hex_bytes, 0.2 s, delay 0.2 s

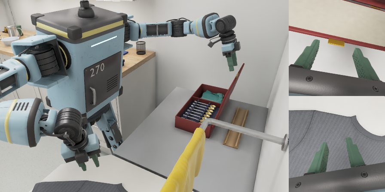R -199 578 529, 12 98 17, 96 -15 22, 34. L 432 431 1015, 28 94 -17, 52 0 85, 66. Base. Camera 750, -1 50 86, 100 2 0

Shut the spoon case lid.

800800800800800800B047DF7F88608058377FD6E5800800800
